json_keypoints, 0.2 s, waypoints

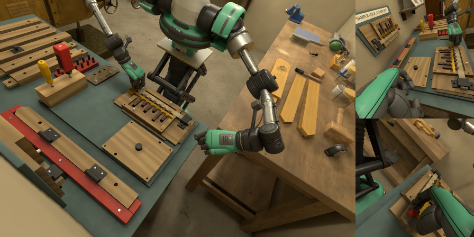R 362 -36 868, 1 -1 -100, -26 97 -1, 13, tips 14 32 124, 23 59 125, 7 59 126, -10 43 56, -22 42 51. L 504 403 989, -28 -23 -93, -57 82 -3, 12, tips 18 -28 107, 18 -66 108, 7 -44 74, -10 -40 66, -21 -39 59. Base. Camera 907 410 1515, -61 -20 -77, -54 82 21
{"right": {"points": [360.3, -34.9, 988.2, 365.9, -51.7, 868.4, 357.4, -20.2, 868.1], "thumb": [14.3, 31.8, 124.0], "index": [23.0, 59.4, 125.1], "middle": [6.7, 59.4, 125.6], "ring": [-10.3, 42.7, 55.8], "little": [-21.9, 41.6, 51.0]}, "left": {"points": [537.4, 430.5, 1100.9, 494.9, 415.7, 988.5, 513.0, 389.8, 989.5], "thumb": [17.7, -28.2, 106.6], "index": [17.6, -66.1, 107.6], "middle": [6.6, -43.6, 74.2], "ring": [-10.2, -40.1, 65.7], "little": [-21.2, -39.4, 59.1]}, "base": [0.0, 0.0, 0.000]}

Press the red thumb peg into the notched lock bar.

{"right": {"points": [359.9, -35.4, 987.3, 365.7, -52.9, 867.5, 356.7, -19.2, 867.2], "thumb": [14.7, 30.8, 124.1], "index": [23.3, 60.7, 125.2], "middle": [7.5, 60.9, 126.1], "ring": [-10.6, 42.2, 56.2], "little": [-21.1, 40.7, 51.9]}, "left": {"points": [536.3, 430.7, 1101.4, 494.5, 415.7, 988.7, 513.2, 389.7, 989.8], "thumb": [17.7, -28.0, 107.2], "index": [17.6, -65.4, 108.4], "middle": [6.6, -43.7, 74.0], "ring": [-10.2, -40.0, 65.6], "little": [-21.6, -39.4, 58.4]}, "base": [0.0, 0.3, 0.000]}
